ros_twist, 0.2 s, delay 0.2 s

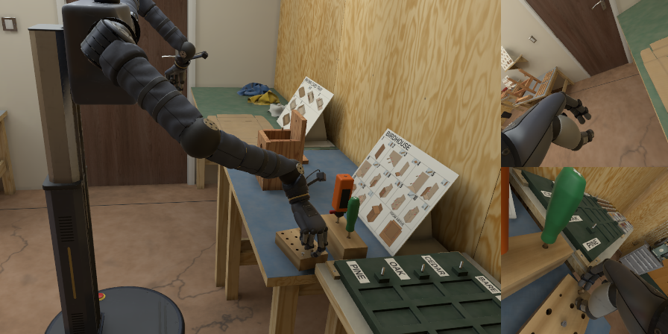R 592 -409 54, 0 0 -100, 37 -93 0, 19, tips 15 30 124, 24 63 125, 6 64 125, -10 40 66, -21 39 60. L 274 601 257, 0 0 -100, 45 -89 0, 17, tips 15 -31 125, 24 -63 125, 6 -63 125, -10 -41 66, -21 -39 60. Base. Camera 184 -1368 723, 20 90 -39, 98 -20 6

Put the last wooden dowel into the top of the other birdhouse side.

right_twist: {linear: {x: 0.000, y: 0.000, z: 0.000}, angular: {x: 0.00, y: 0.00, z: 0.00}}
right_gripper: {position: 0.009}
right_thumb: {thumb_x: 0.000, thumb_y: 0.005, thumb_z: 0.000}
right_index: {index_x: 0.000, index_y: -0.012, index_z: 0.000}
right_middle: {middle_x: 0.000, middle_y: -0.014, middle_z: 0.000}
right_ring: {ring_x: 0.000, ring_y: 0.000, ring_z: 0.000}
right_little: {little_x: 0.000, little_y: 0.000, little_z: 0.000}
left_twist: {linear: {x: 0.000, y: 0.000, z: 0.000}, angular: {x: 0.00, y: 0.00, z: 0.00}}
left_gripper: {position: 0.017}
left_thumb: {thumb_x: 0.000, thumb_y: 0.000, thumb_z: 0.000}
left_index: {index_x: 0.000, index_y: 0.000, index_z: 0.000}
left_middle: {middle_x: 0.000, middle_y: 0.000, middle_z: 0.000}
left_ring: {ring_x: 0.000, ring_y: 0.000, ring_z: 0.000}
left_little: {little_x: 0.000, little_y: 0.000, little_z: 0.000}
cmd_vel: {linear: {x: 0.000, y: 0.000}, angular: {z: 0.00}}
